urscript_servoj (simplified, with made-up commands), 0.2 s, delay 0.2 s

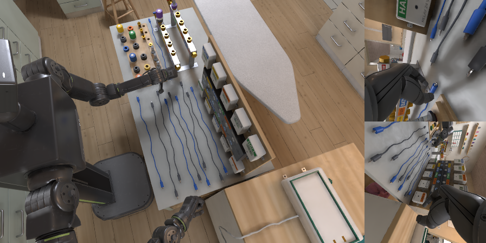R joints 17 92 -50 122 9 -9 7, 462 -346 174, 70 -25 -67, 34 94 0, 12, tips 13 22 104, 13 57 105, 6 37 63, -8 34 55, -18 33 50. L joints 12 13 -1 86 -19 -60 -3, 550 373 27, -1 56 -83, -100 -3 0, 10, tips 13 -24 105, 13 -55 105, 5 -36 63, -8 -34 56, -18 -33 50. Torso joints 846. Base. Camera 381 -348 1046, 13 38 -92, 95 -31 0
right: servoj([0.3034, 1.6063, -0.8795, 2.1284, 0.1649, -0.1557, 0.1173])
right: rq_move(217)
right: set_thumb([0.013, 0.022, 0.104])
right: set_index([0.013, 0.057, 0.105])
right: set_middle([0.006, 0.037, 0.063])
right: set_ring([-0.008, 0.034, 0.055])
right: set_little([-0.018, 0.033, 0.050])
left: servoj([0.2113, 0.2257, -0.0217, 1.4980, -0.3363, -1.0520, -0.0522])
left: rq_move(225)
left: set_thumb([0.013, -0.024, 0.105])
left: set_index([0.013, -0.055, 0.105])
left: set_middle([0.005, -0.036, 0.063])
left: set_ring([-0.008, -0.034, 0.056])
left: set_little([-0.018, -0.033, 0.050])
set_torso([0.846])
set_base([0.000, 0.000, 0.0000])

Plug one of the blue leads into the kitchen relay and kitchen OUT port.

right: servoj([0.3028, 1.6057, -0.8785, 2.1282, 0.1676, -0.1559, 0.1146])
left: servoj([0.2182, 0.2132, -0.0202, 1.4393, -0.3539, -1.0153, -0.0220])
left: set_thumb([0.012, -0.024, 0.105])
left: set_index([0.013, -0.056, 0.105])
left: set_middle([0.006, -0.037, 0.062])
left: set_ring([-0.008, -0.034, 0.055])
set_base([0.000, 0.000, -0.0001])
